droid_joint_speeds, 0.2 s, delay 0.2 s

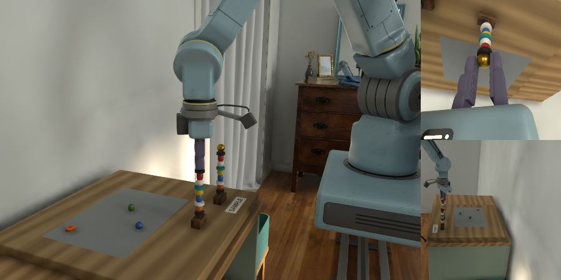R joints -54 32 -17 117 7 39 -14, 397 290 923, 0 0 -100, -48 88 0, 16. Torso joints 529. Base. Camera 135 881 1144, 36 -89 -26, -92 -38 1

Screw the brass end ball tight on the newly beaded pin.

[-0.41, 0.16, -0.63, -0.04, 0.54, 0.22, 1.45, 0.91, 0.000, 0.000, 0.000, 0.00]
